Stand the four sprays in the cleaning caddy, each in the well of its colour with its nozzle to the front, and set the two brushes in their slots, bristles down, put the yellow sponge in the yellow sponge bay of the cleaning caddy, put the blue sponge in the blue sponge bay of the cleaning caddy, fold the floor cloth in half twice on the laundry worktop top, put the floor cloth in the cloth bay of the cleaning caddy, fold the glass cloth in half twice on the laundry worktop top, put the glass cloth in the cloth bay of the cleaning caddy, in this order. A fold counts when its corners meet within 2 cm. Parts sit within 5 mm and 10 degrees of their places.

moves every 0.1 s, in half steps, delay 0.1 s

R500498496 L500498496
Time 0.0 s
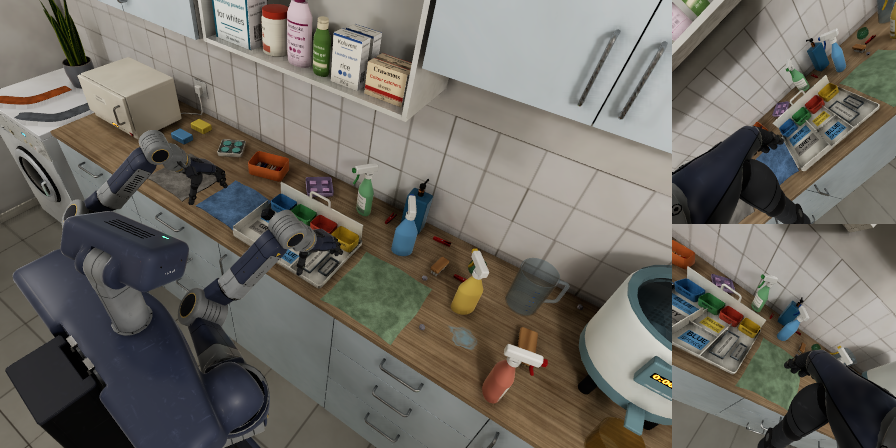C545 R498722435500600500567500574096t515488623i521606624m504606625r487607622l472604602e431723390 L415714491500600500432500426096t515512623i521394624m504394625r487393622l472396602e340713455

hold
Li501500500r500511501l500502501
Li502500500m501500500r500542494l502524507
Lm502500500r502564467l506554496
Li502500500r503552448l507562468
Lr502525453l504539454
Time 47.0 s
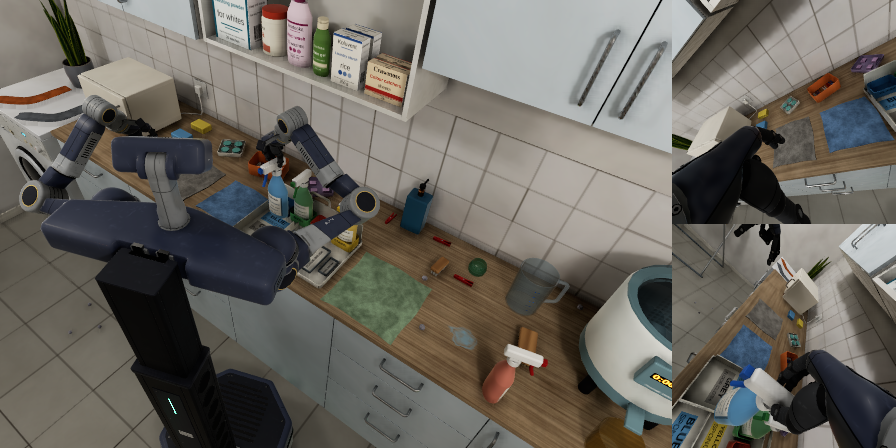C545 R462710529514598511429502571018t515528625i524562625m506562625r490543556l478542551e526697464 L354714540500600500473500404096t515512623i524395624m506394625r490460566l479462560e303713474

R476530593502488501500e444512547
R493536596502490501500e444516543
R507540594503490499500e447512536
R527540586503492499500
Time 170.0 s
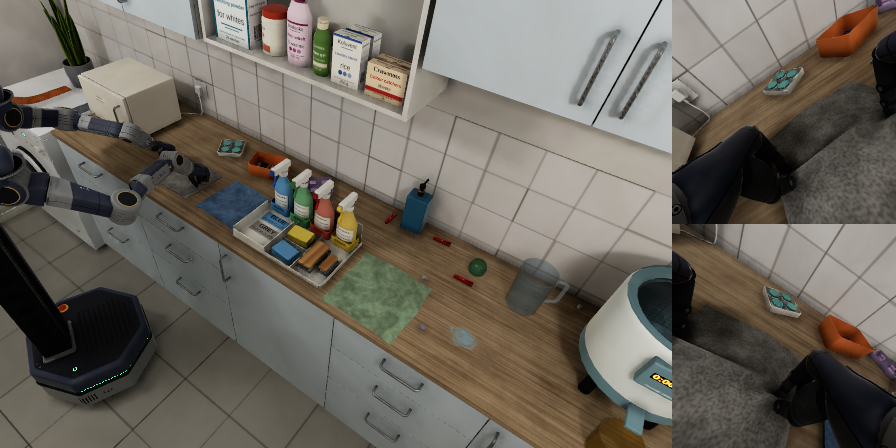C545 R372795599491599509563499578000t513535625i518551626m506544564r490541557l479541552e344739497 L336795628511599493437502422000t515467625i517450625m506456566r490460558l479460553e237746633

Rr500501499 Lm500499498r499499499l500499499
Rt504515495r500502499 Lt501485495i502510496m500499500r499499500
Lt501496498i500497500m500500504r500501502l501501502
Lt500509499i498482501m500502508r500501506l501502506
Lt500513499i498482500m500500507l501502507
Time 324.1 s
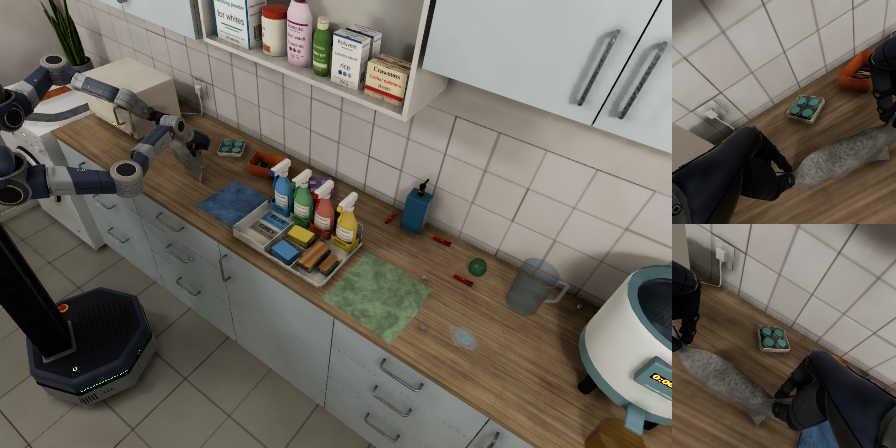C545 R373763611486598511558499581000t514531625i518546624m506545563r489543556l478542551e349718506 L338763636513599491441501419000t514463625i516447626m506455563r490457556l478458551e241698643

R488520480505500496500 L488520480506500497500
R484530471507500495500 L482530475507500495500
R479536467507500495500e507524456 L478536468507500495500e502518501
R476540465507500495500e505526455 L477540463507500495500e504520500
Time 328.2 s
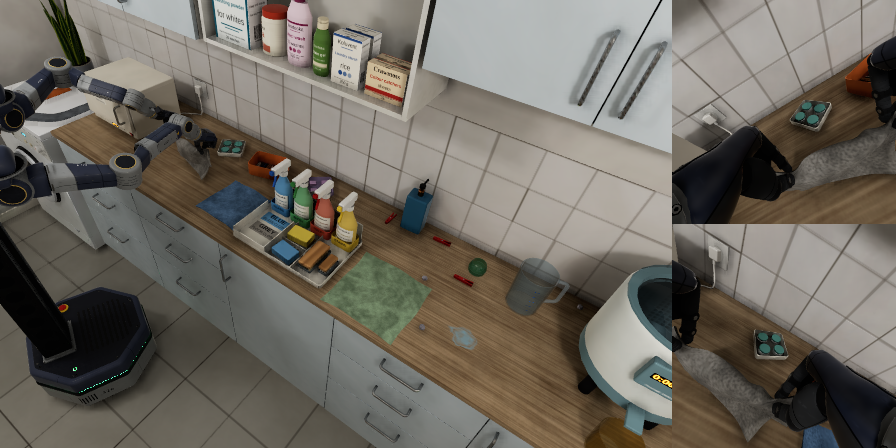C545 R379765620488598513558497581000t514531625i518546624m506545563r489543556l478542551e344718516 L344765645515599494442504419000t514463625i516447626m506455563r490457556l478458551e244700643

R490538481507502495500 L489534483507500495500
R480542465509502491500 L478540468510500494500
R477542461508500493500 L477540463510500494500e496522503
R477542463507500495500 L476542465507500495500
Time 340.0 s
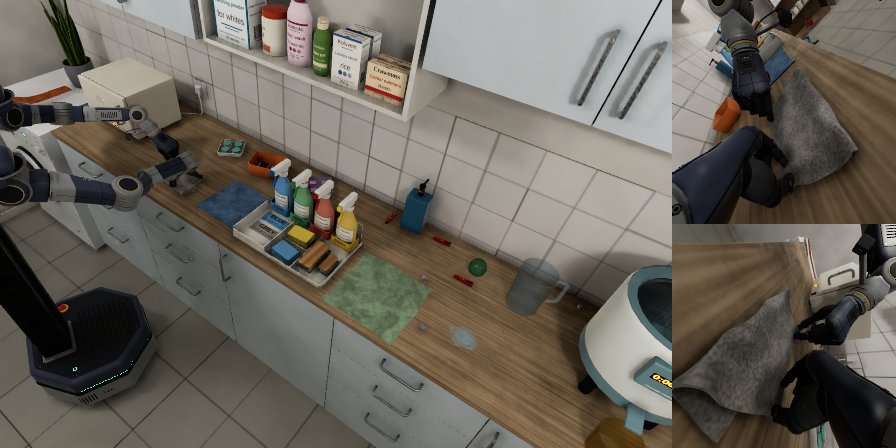C545 R367796614534584542423499564013t514528624i514570626m506544574r490540566l479539559e342735509 L334796635509599512414502551000t516463622i516439624m506455563r490458556l478458551e232742636

R502502496t502505500i501498500 Li501508498
Rt502505500i501499500 Lt500495499i501508498
Rt502505500
Rt501505500 Li501509498
Rt501505500 Lt500495498
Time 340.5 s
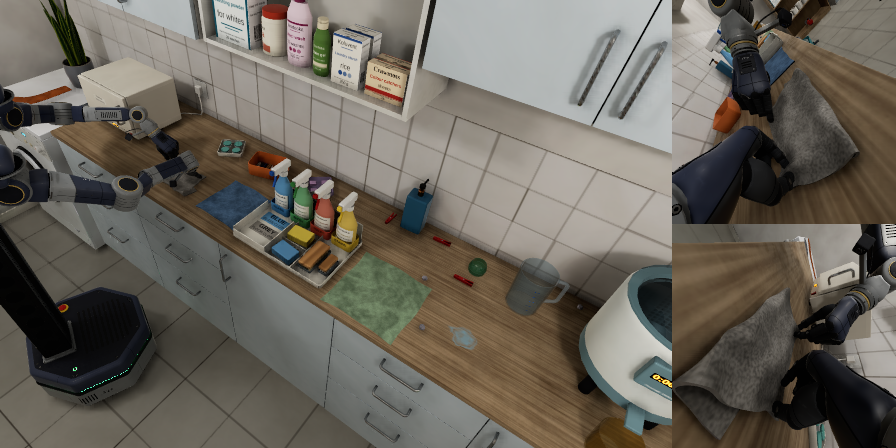C545 R367796613534584542423499564010t514533625i515572626m506544574r490540566l479539559e342735509 L334796635509599512414502551000t516461622i516441624m506455563r490457556l478458551e232742636

Rt501506500 Lt500494498i501509497
Rt501506500 Li501510497
Rt501506500
Rt501508499
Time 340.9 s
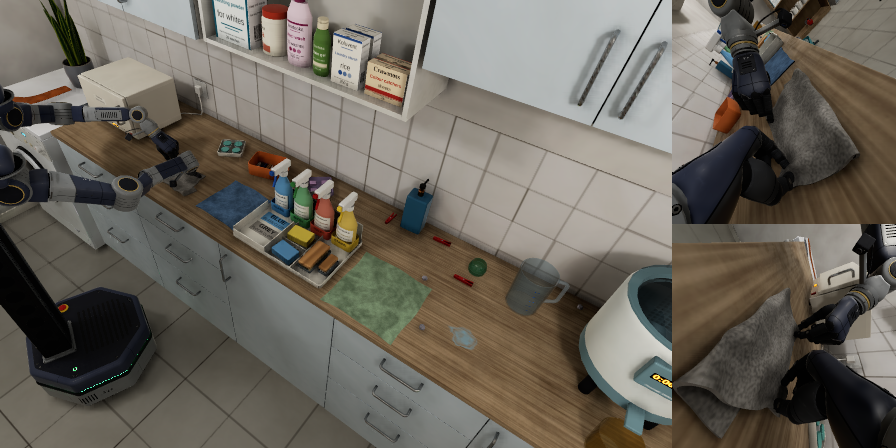C545 R367796613534584542423499564005t513538625i515573626m506544574r490540566l479539559e342735509 L334795635509599512414502551000t516461622i516442624m506455563r490457556l478458551e232742636

Rt502507499
hold
Rt502504500
Rt502501499i501495499 Lt501493498
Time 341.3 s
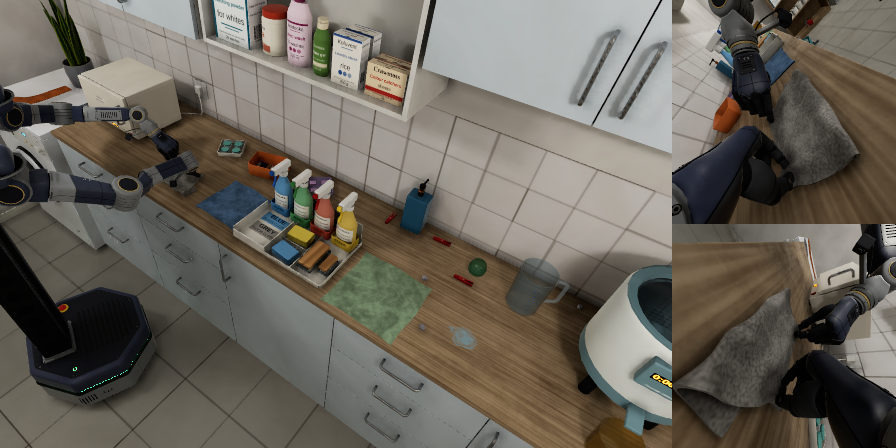C545 R367796614534584542423499564000t513544625i515573626m506544574r490540566l479539559e342735509 L334795635509599511414502551000t516461622i516442624m506455563r490457556l478458551e232742636

Rt502506497i501490498m500499498r500500498l500500499
Rt503513495i502483496m500500497r500500497l500500497
R499502497m500500497l501500497
R496502498m500500497r500500497 L499502497
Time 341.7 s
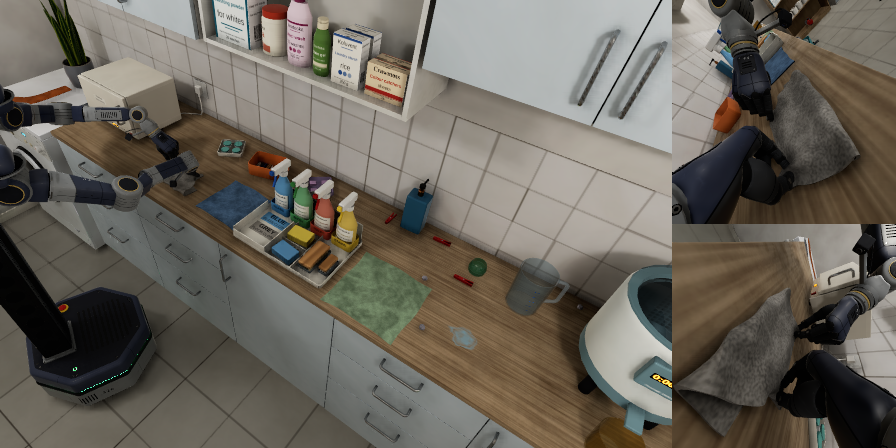C545 R367796614533585542423499564000t514549623i515567625m506543572r490540564l479539558e342735509 L334796635509599512414502551000t516460622i516442624m506455563r490457556l478458551e232742636

R496502500t501505498m500500497r500500497l501501498 L502502496
R496502500m500500497l500500498 L502502496
R495500502m500500497r500500497l500500498 L503502495
R495500502m500500497l500500498 L505502496t500493498
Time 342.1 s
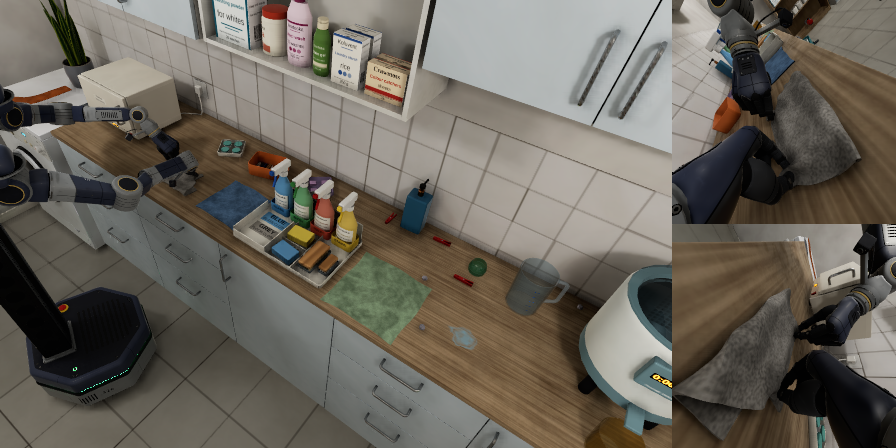C545 R366796614534585542423499564000t515552622i516562624m506544569r490540561l479540555e342735509 L334796635508599512414501551000t516460622i516443624m506455563r490457556l478458551e233742636

R492502503m500500497r500501497l500501498 L505502496
R492502503m500500497l500501498 L505500494
R492500503m500500497l500501498 L505500494
R493500501m500500497r499501498 L505502496i501509497
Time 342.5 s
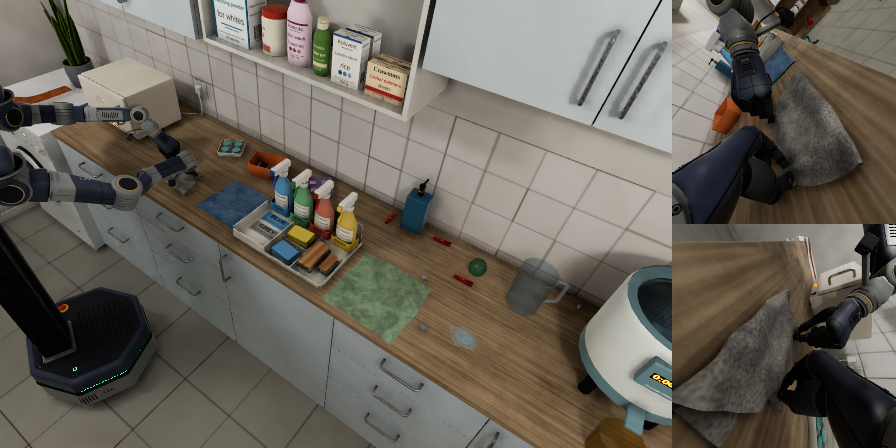C545 R365796615534585541423499564000t515551622i516562624m506544566r490541558l479540553e341735510 L335796634508599512414501551000t516460622i516443624m506455563r490457556l478458551e234742636

R492502503l500501499 L505502496
L505502496
R495500502m500500499r500502499 L505502496
R494500503 L505502494
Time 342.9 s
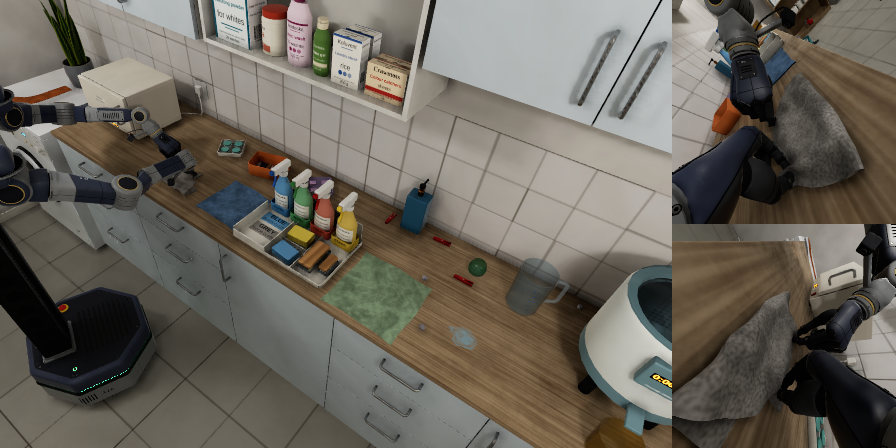C545 R364796616534584541423499564000t515551622i516562624m506545564r490542556l478541551e341735510 L336796634508599512414501551000t516460623i516444624m506455563r490457556l478458551e235742636

L505502494
R496500498
hold
hold
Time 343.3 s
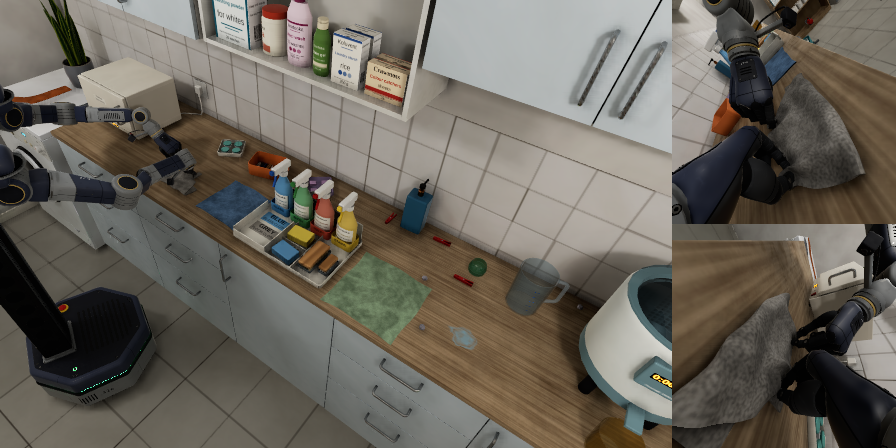C545 R364796616534585541423499564000t515551622i516562624m506545563r490543556l478542551e341735511 L337796633508599512414501551000t516460623i516444624m506455563r490457556l478458551e235741636

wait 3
R505502494
R514504487
R520504483i501494499
R524504481e504494497
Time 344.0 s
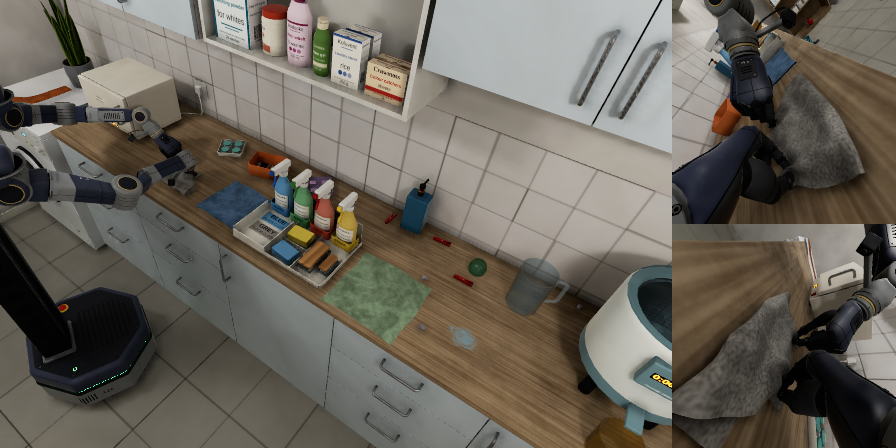C545 R365796616534585542423499564000t515552622i516562624m506545563r490543556l478542551e341735510 L337796633508599512414501551000t516460623i516444624m506455563r490457556l478458551e235741636

R525504479
R527502478
R521496482
R516488486
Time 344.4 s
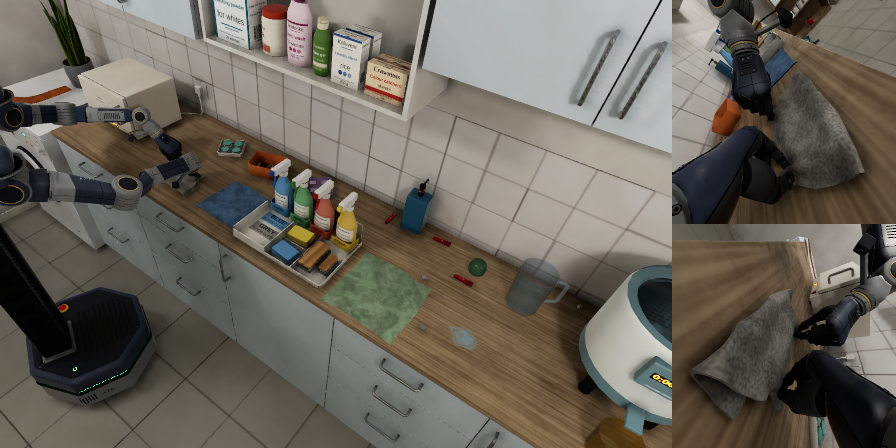C545 R370796612533585542423499564000t515553622i516563624m506545563r490543556l478542551e342735509 L337796633508599512414501551000t516460623i516444624m506455563r490457556l478458551e235742636

R502478496
R486472506
R477478510i501492498
R477486510t499494502i499501501m500499511r500497510l501497508
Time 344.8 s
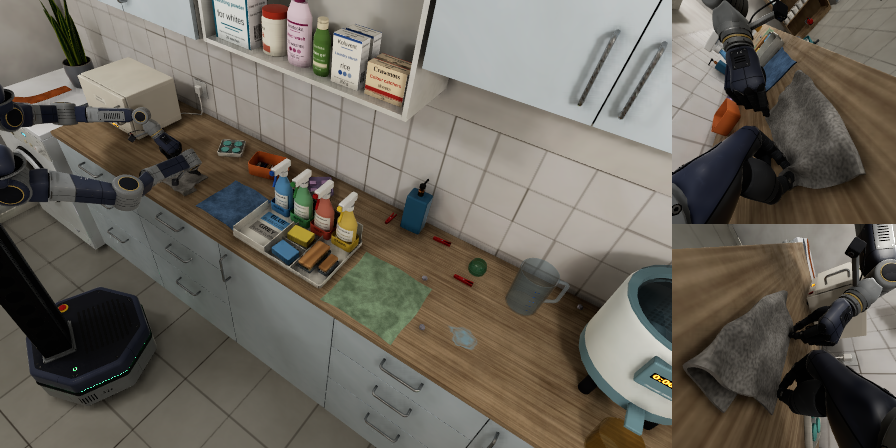C545 R370792612534585541423499564000t515552622i516563624m506545563r490543556l478542551e343733508 L337796633508599512414501551000t516460623i516444624m506455563r490457556l478458551e235742636

R484494505t500495502i500499501
Rt500492502i500498501r500498509
Rt500495501i500496500
R499498497i500495500
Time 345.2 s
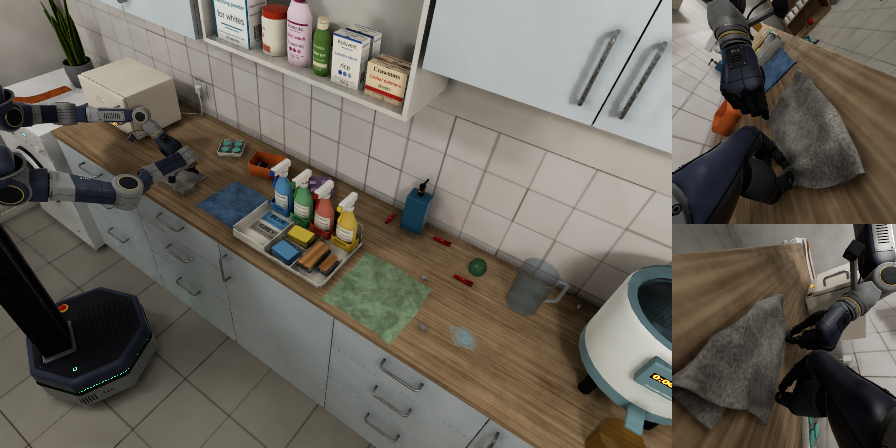C545 R367791613534585541423500564000t515546624i516562626m507544574r490540566l479539559e344733508 L337796633508599512414501551000t516460623i516444624m506455563r490457556l478458551e235742636

Ri500495500
Ri501495500
Ri501495500
Ri501494500 L499498497
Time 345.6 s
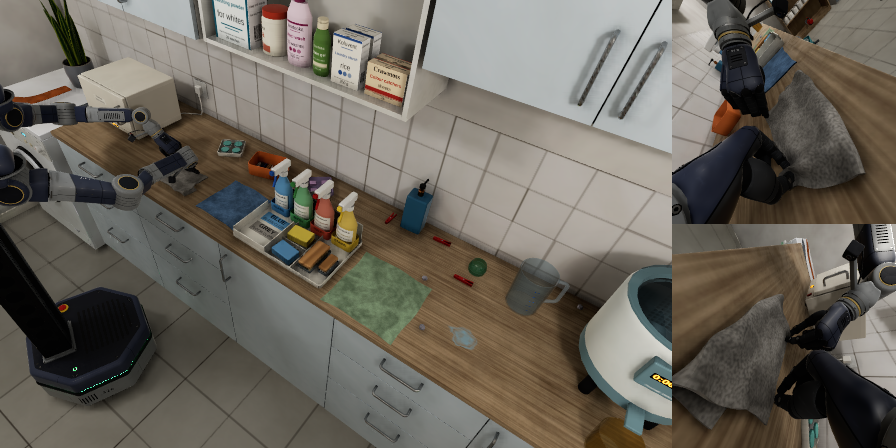C545 R367791613534585541423499564000t515543625i516556626m506544574r490540566l479539559e344733508 L337796633508599512414501551000t516460623i516444624m506455563r490457556l478458551e235742636

Rt500502499i500497499
Rt501508497i501492497m500500499r500500499l500501499
Rt501513495i502488495m500500497r500500497l500500498
Rt501514495i502486495l501500497
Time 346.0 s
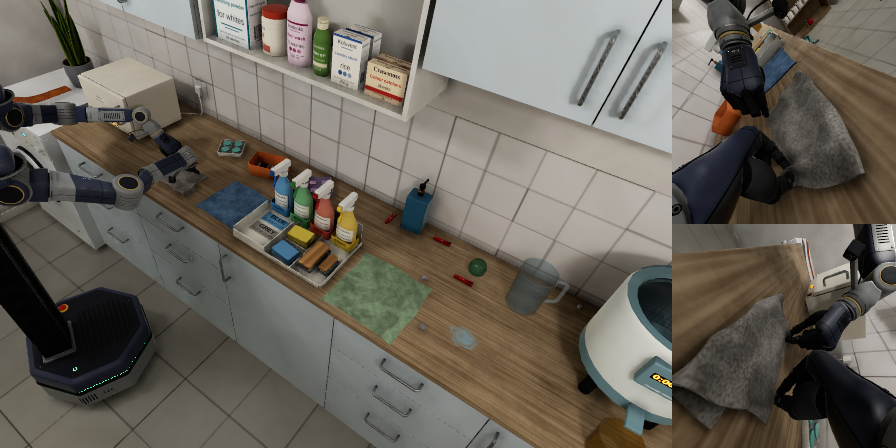C545 R367791613534585541423499564000t515543624i516554626m507544574r490540566l479539559e344733508 L337795633508599512414501551000t516461623i516443624m506455563r490457556l478458551e235741636

Rt501512496i502488496m500500497r500500497l501501497
Rt501504499i501496499m500500497r500500497l501501497
Rt501503499i501497499m500500497r500500497
Rt501503498m500500497r500501497l500501498
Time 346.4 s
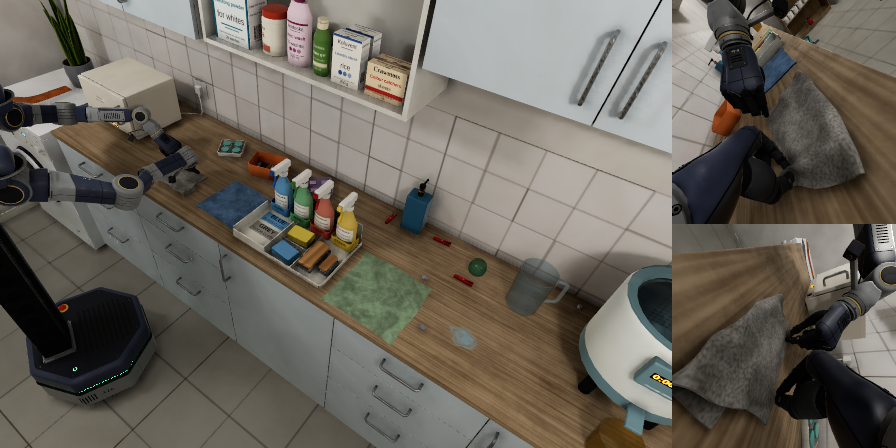C545 R367791613534585541423499564000t515543624i516554626m507544570r490540562l479540555e344733507 L337795633508599512414501551000t516461623i516443624m506455563r490457556l478458551e235741636

Rl500501499
Rr500501500 L499498497
Rl500500501
Rm500500501
Lt500492498
hold
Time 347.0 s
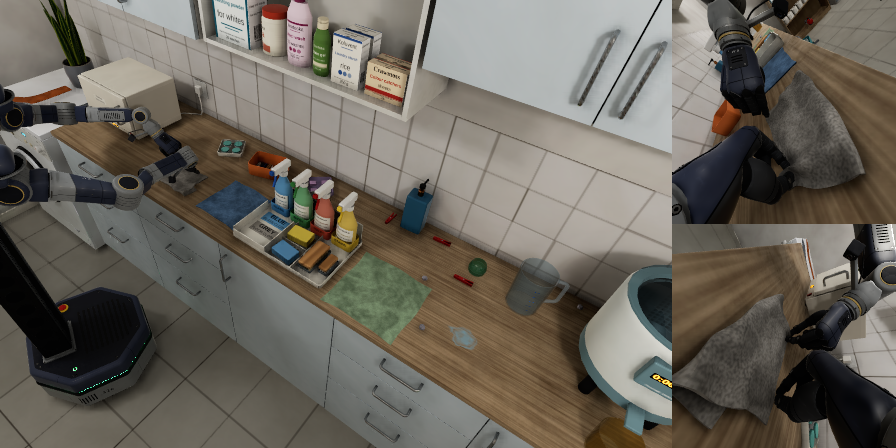C545 R367791613534585541423499564000t515542624i517554626m507544568r490541560l479541554e344733507 L337795633508599512414501551000t516460623i516443624m506455563r490457556l478458551e235741636

hold
Li502510496
Rt500503499i500497499
Rt500497500i500503500m500500501r500500501l500499501
Rt500485501i499514501m500499504r500500502l501498503
Rt500477501i498521501m500500505r500501503l500498503 Lt500492497
Rt500478500i498519500m500500502r500500503l501499503
Rm500500502l500500502
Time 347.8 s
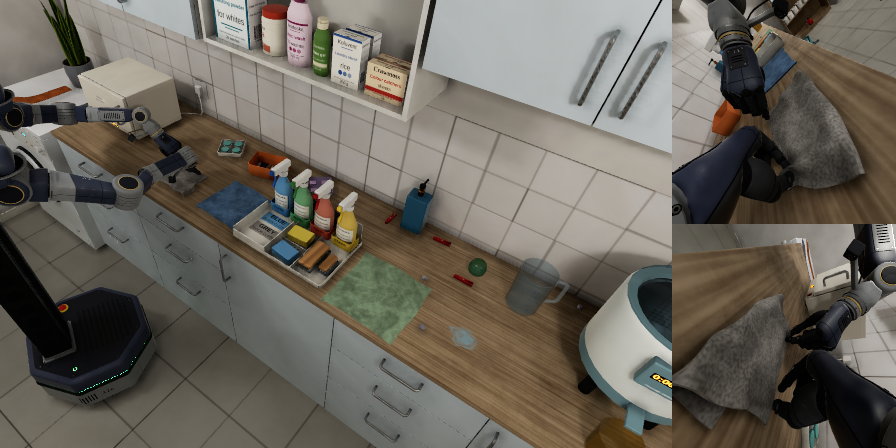C545 R367791613534585541423499564009t515530625i516565627m507543572r490542562l479539557e344733507 L337795633508599512414501551000t516460623i516443624m506455563r490457556l478458551e235741636

Rt500495499m500500502
Rr500499501
Rl500500501
Rr500499501
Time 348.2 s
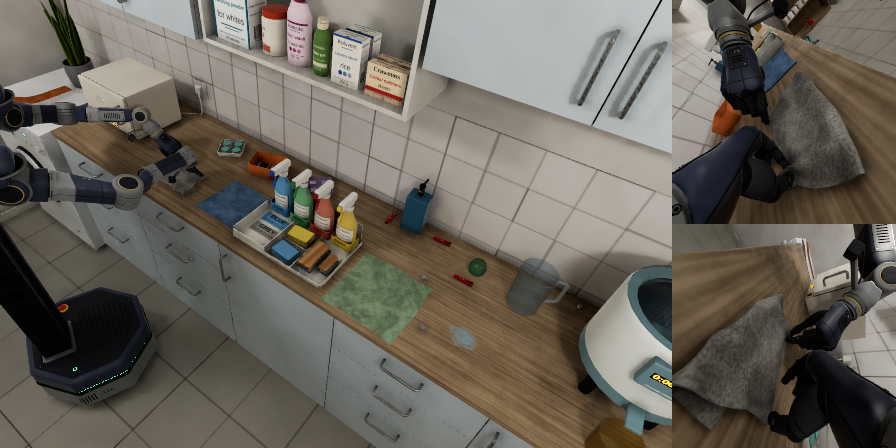C545 R367791613534585541423499564027t515518624i515576626m507544574r490540565l479539559e344733507 L337795633508599512414501551000t516460623i516443624m506455563r490457556l478458551e235741636

Rr500499501
Rt500501501i500499500
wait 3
R494506499501496498500
R489516503501492498500
R489518503499494497500
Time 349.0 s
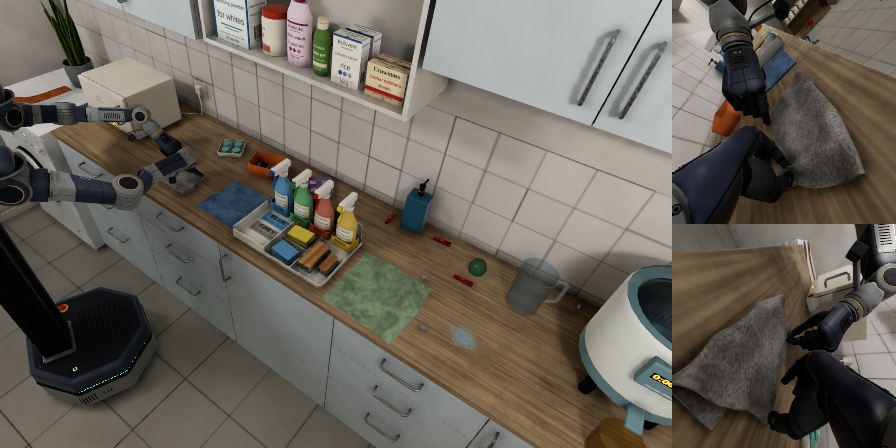C545 R366792614533584542422500562026t515519625i515576626m507544574r490540566l479539560e343733508 L337795633508599512414501551000t516460623i516443624m506455563r490457556l478458551e235741636

R493518501
R497516496
R497514496
hold
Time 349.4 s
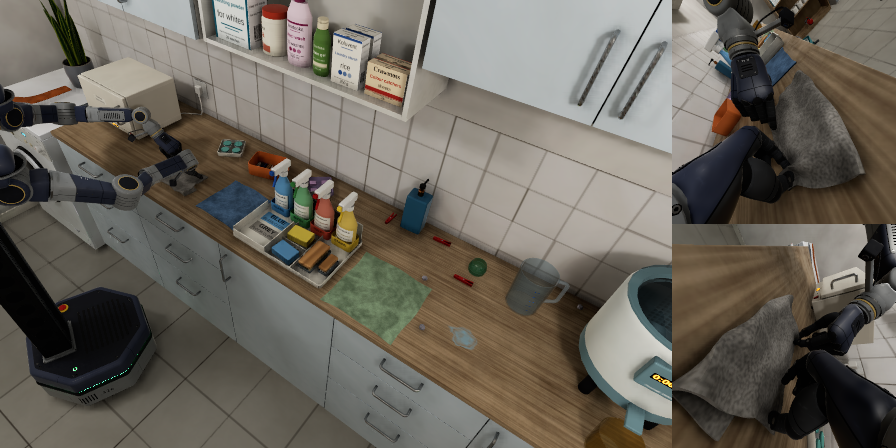C545 R365796614533584542421501561026t514519625i515576626m507544574r490540566l479539560e342735510 L337795633508599512414501551000t516460623i516443624m506455563r490457556l478458551e235741636

Ri501500499
R499506497500498500500t502500499
hold
hold
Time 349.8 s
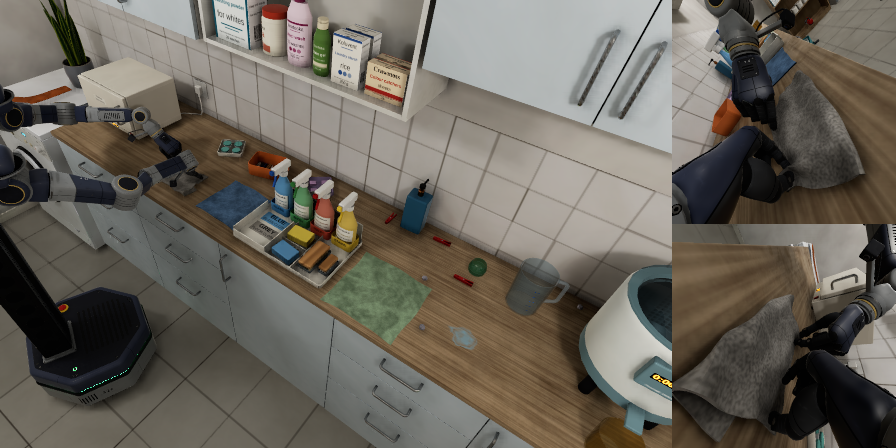C545 R365796615533584543420501561026t514518624i515576625m507544574r490540566l479539560e341735510 L337795633508599512414501551000t516460623i516443624m506455563r490457556l478458551e235741636

Rt502504500i501497500 L502494496
Rt501504501i500496501 L505488496
L505488496
Rt501504500i500496500 L503492495
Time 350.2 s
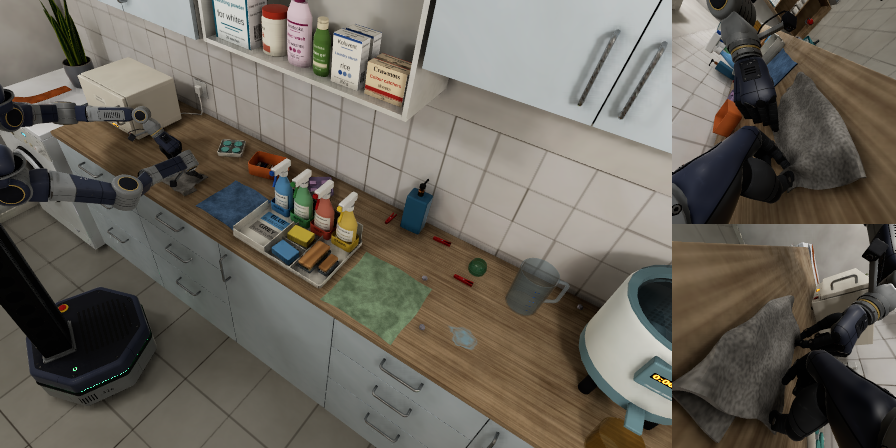C545 R365796615533584543420500560024t514520624i514575625m507544574r490540566l479539560e341735510 L338794633508599512414501551000t516460623i516443624m506455563r490457556l478458551e236741636

R500504496t502505500i501494500 L503496495
Rt502505500i501493500 L505498496
Rt502505500 L505500496
Rt502505500i501493500 L505500496
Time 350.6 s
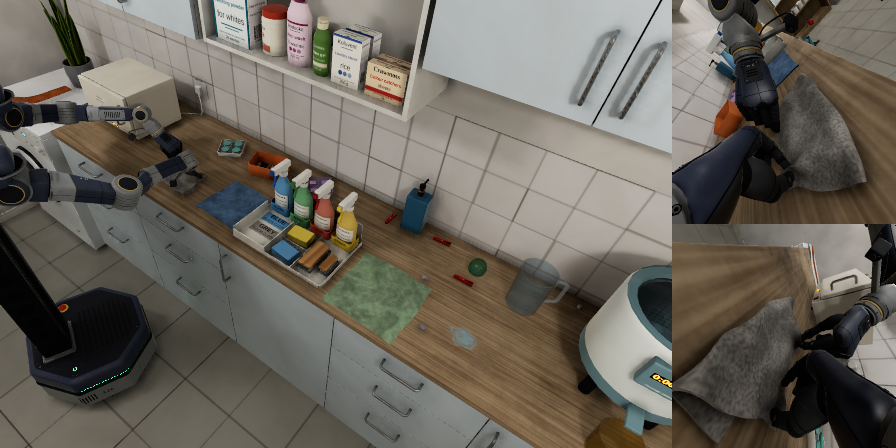C545 R365796615533584543420500560019t514523624i514571626m507544574r490540566l479539560e341735510 L339793632508599512414501551000t516460623i516443624m506455563r490457556l478458551e237740636

Rt501505500i501492500 L505498496
Rt501505500 L503498495
Rt501505500i501491499 L503498495
Rt501505500i501491499 L505500494
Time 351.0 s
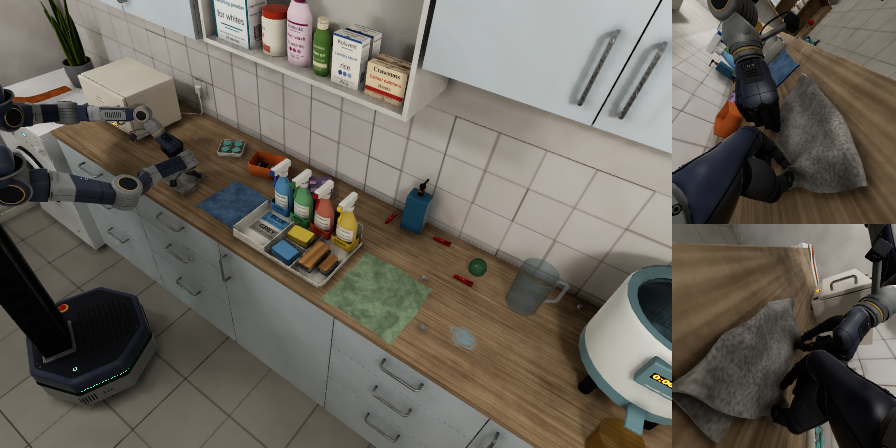C545 R365796615533584543420500560012t514528625i515566626m507544574r490540566l479539560e341735510 L340793632508599512414501551000t516460623i516443624m506455563r490457556l478458551e238740636

Rt501505500i501492499
Rt501505500i501493500 L505498496
Rt501506500i501493500 L505498496
Rt501506500i501492500 L503498495
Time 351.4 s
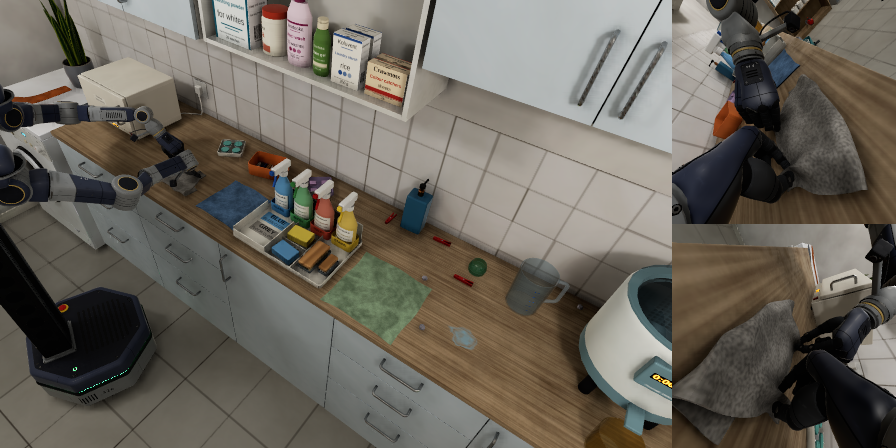C545 R365796615533584543420500560004t514533625i515559626m507544574r490540566l479539560e341735510 L341793631508599512414501551000t516460623i516443624m506455563r490457556l478458551e239740636

Rt501506500i501491499 L502498496
Rt501506500i502490498
Rt501507499i501495498
Rt501507499
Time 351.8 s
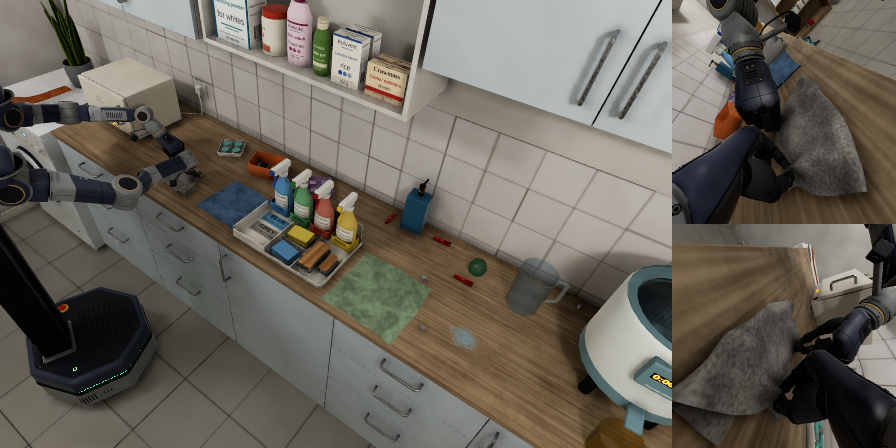C545 R365796615533584543420500560000t514536625i516555627m507544574r490540566l479539560e341735510 L341793631508599512414501551000t516460623i516443624m506455563r490457556l478458551e239740636

Rt501510497i501490497m500500499l500501499
Rt502514495i503485495m500500497r500500497l501501498
Rt502517494i503482494l501500497
Rm500500497r500500497l501500497
Rm500500497r500500497
Rm500500497r500500497l500500498
Rm500500497r500500497l500500498
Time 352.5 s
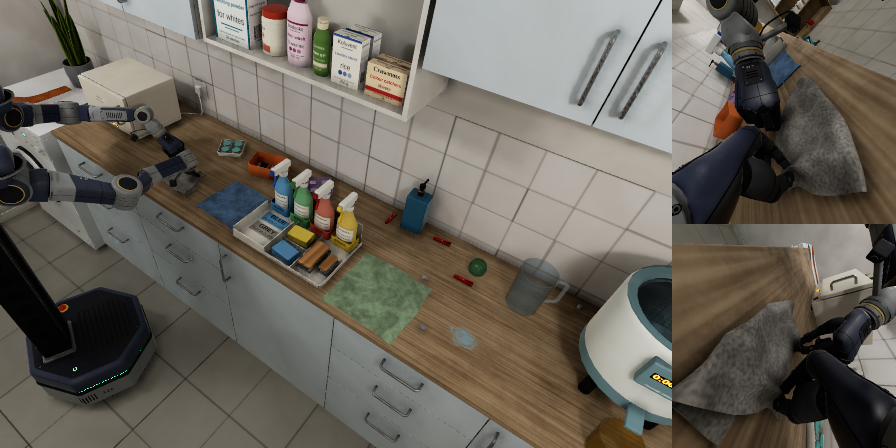C545 R365796615533584543420500560000t514537625i516554626m507544570r491540562l479539556e341735510 L341793631508599512414501551000t516460623i516443624m506455563r490457556l478458551e239740636

Rm500500497r500500497l500500498
R498500490500502500500m500500497l500501498 L498496495
R494488486500504500500m500500497r500501498l500501498 L496488491500502500500
R490476481500504500500m500500497l500501498 L492480485500504500500
R487464477500504500500r499501498 L490474481500506500500
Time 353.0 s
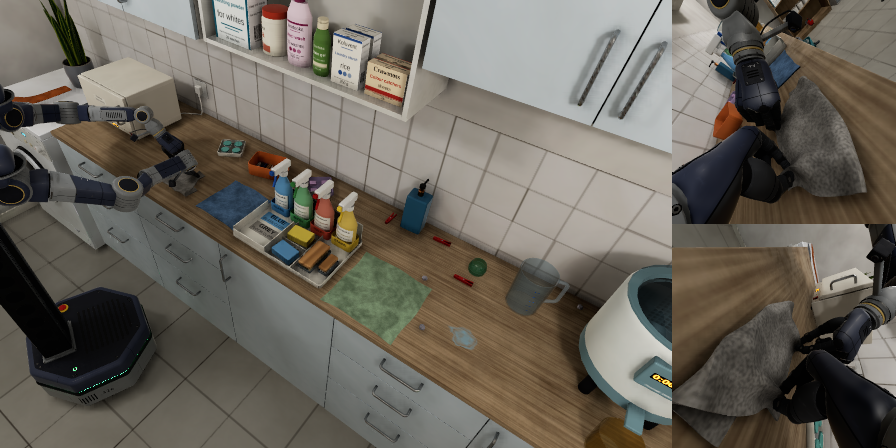C545 R365795614534584543421500561000t514537625i516554626m507544566r491540559l479540553e342735508 L341792630508599511414501552000t516460623i516443624m506455563r490457556l478458551e239740636

R485460476502506501500m500501498r499501499l500501499e520482465 L488472480500506500500
R485464476501506503500r499501499l500501499 L488472480500506500500
R485466476499506502500r500502499 L489474478500506500500
R483468476500506500500t503518494 L489476478500508500500
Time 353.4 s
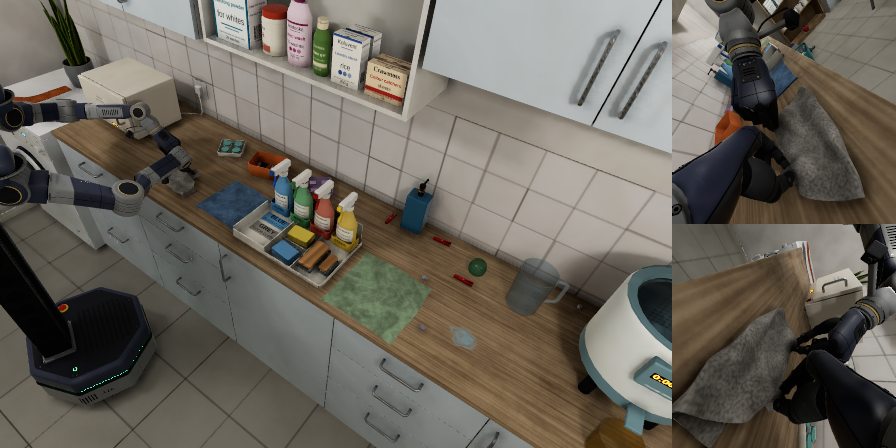C545 R362787609535584542424499565000t514537625i516553626m507545563r490541557l478541551e347732499 L339787626509599511417501555000t516460623i516443624m506455563r490457556l478458551e237739637

R481470472502506501500 L487478477500508500500e499488506
R480472469502508501500 L486480475500508500500
R478474468500508500500 L486482475500508500500
R478478468500508500500e511474470 L484484474500508500500
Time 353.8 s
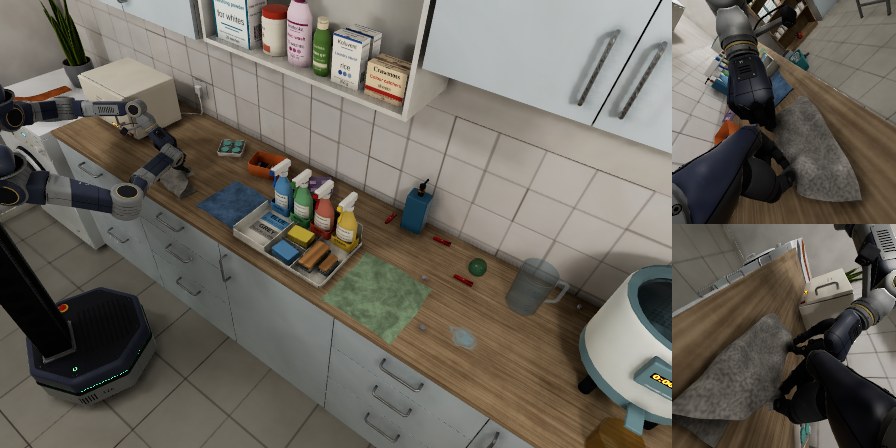C545 R358781603537584540427499569000t513536625i516552626m507545563r490542556l478542551e350728491 L336782622510599511420501560000t516460623i516443624m506455563r490457556l478458551e235737638

R478480468500510500500e511470470 L484484474500508500500
R476480467500510500500e509472471 L483486473500510500500
R475480466499508502500e507474470 L483486473500510500500
R477482466499508502500 L483486473500510500500
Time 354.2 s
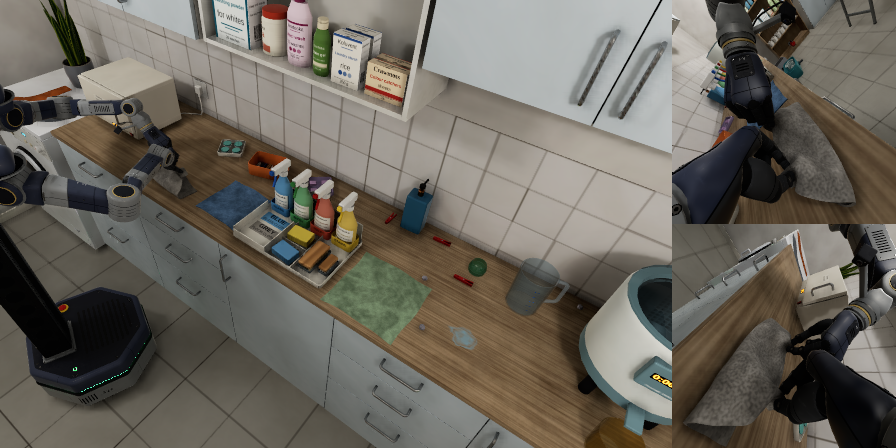C545 R354776597540584538432499574000t513537625i516552626m507545563r490542556l478542551e352722483 L333779616511599510424501565000t516460623i516443624m506455563r490457556l478458551e234736639

R478484468500508500500 L484488474499508502500
R479484471500508500500 L487488477500508500500
R486488479500506500500 L492492485500506500500
R494494490 L495496493
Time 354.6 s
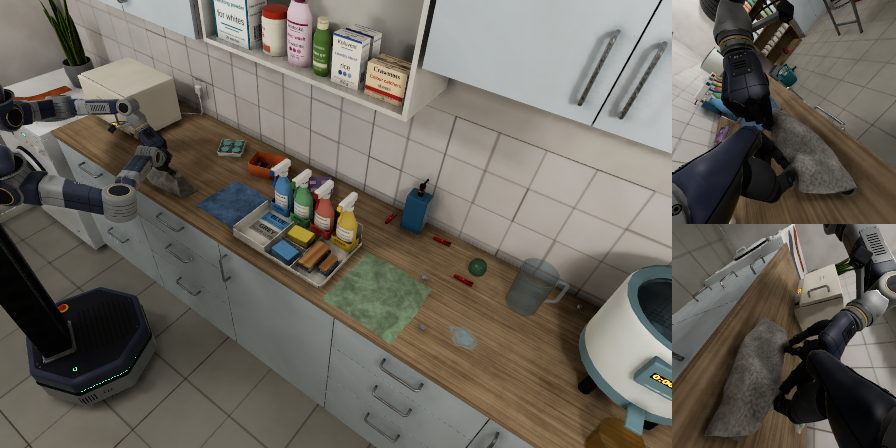C545 R349773590541584535437499578000t513537625i516552626m507545563r490542556l478542551e353716477 L330776611511599509429501570000t517460623i516443624m506455563r490457556l478458551e233736639

hold
hold
hold
R496498498
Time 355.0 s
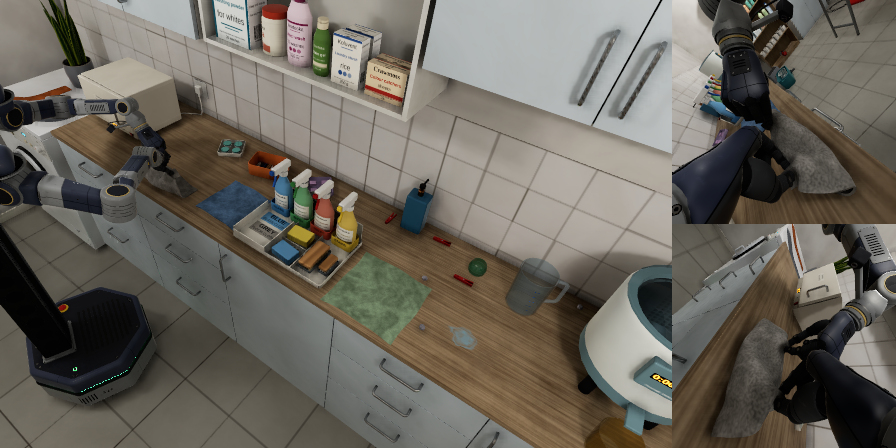C545 R348772589542584535438499578000t513537625i517552626m507545563r490542556l478542551e353716476 L330776610511599509430501571000t517460623i516443624m506455563r490457556l478458551e233736639

hold
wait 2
R493504492 L493500492
R488508485 L488502485500498500500
R483510480e499498488 L486504479
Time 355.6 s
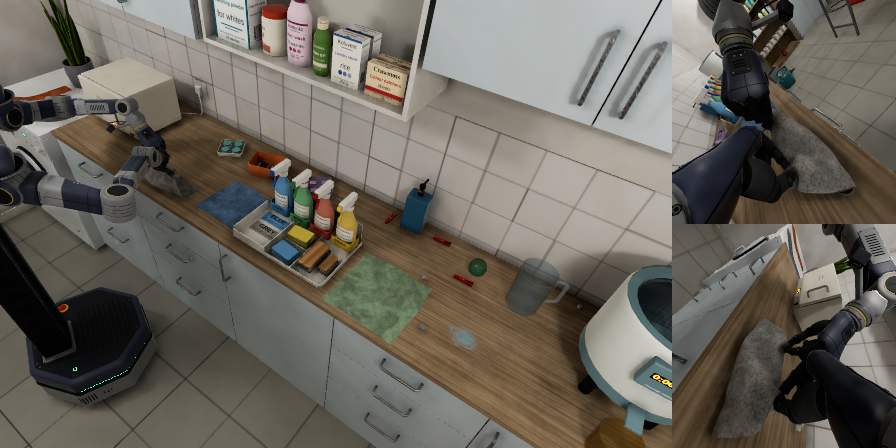C545 R348773588542584535438499578000t513537625i517552626m507545563r490542556l478542551e353716476 L329776610511599509430501571000t517460623i516443624m506455563r490457556l478458551e232736639

R484512478499498497500 L485504476502498501500
R485516481 L483506477502496501500
R486520484500496500500 L485510481500496500500e488502501
R495522493 L493516492500496500500
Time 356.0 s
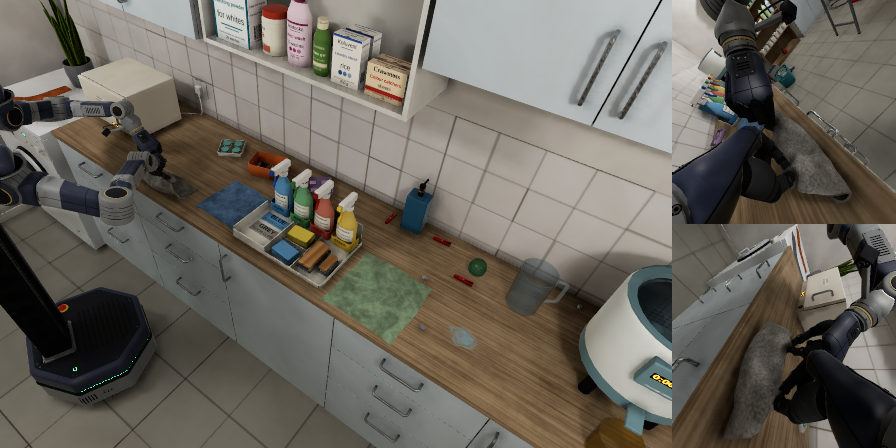C545 R345776584542584535437500578000t513537625i517552626m507545563r490542556l478542551e353716473 L326777605510599510428500569000t517460623i516443624m506455563r490457556l478458551e230737638

R504524502500496500500 L502520501
R510524512 L509520509500496500500
R511522517500498500500 L510518515
R511518517500498500500 L510516516500498500500
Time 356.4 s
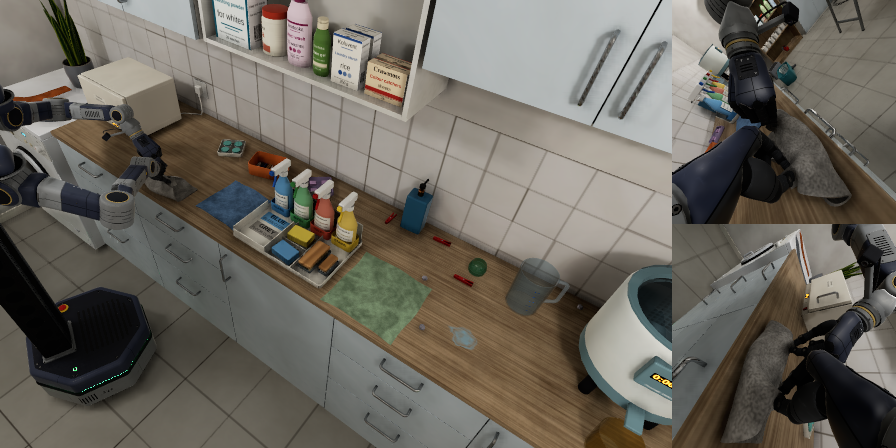C545 R345781585541584536435499576000t513537625i517552626m507545563r490542556l478542551e352720473 L326781605510599510426500567000t516460623i516443624m506455563r490457556l478458551e229738638

R511516517500498500500 L510514515
R512516515501498498500 L510514515501498498500
R510514515501498498500 L510514515
R510514515500498500500 L510514515500498500500
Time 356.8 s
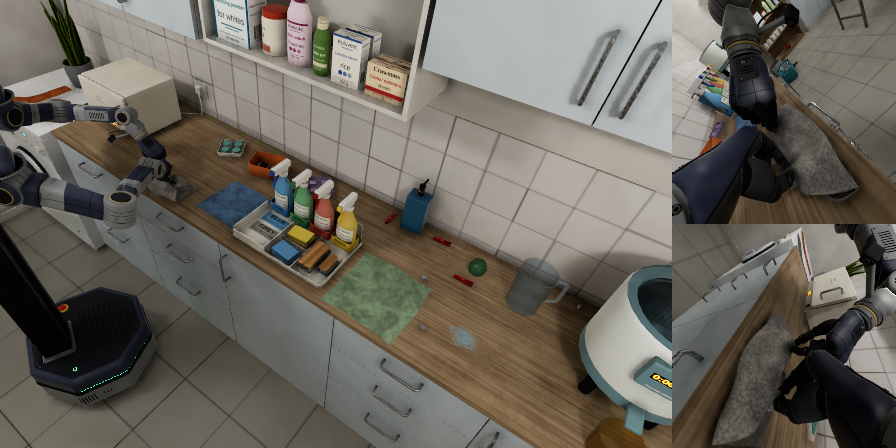C545 R349785589541584536434500575000t513537625i517552626m507545563r490542556l478542551e352723477 L329785609510599510425501566000t516460623i516443624m506455563r490457556l478458551e231740637

R510514515e498510521 L509512514
R511512517 L509512514
R512510515500498500500 L509512514500498500500
R509510514 L509510514
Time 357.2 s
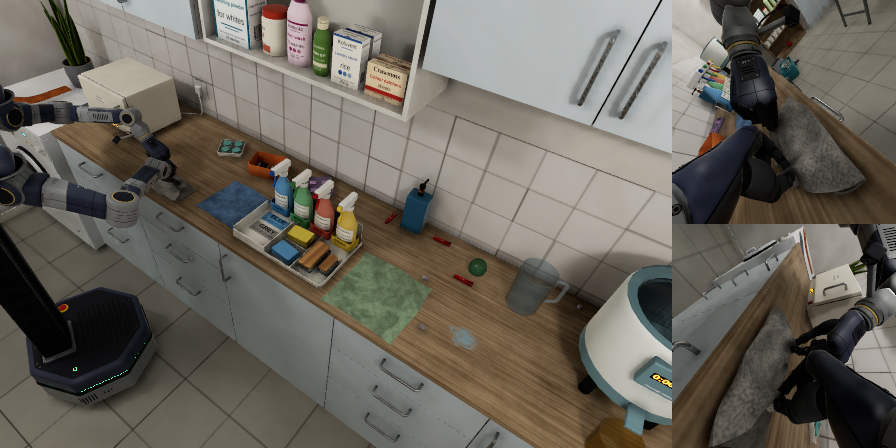C545 R351789593540584537433500574000t513537625i517552626m507545563r490542556l478542551e351726481 L331788613510599510425501566000t516460623i516443624m506455563r490457556l478458551e232741636

R506510510 L506508510
R502506505 L503504504
hold
R499498497
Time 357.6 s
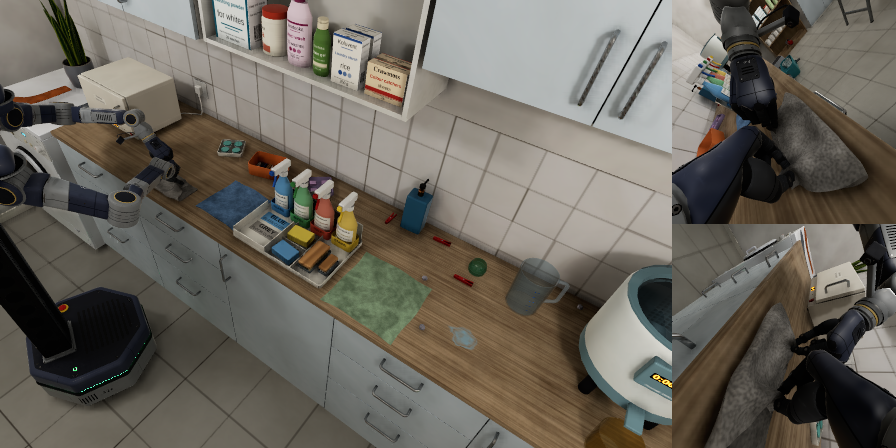C545 R353791595540584537432500574000t513537625i517552626m507545563r490542556l478542551e350729484 L333791615509599510424500565000t516460623i516443624m506455563r490457556l478458551e233742636

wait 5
R498498499
hold
hold
R501502503 L502502501
R504506505 L504506505
R506508505 L508508506501500498500
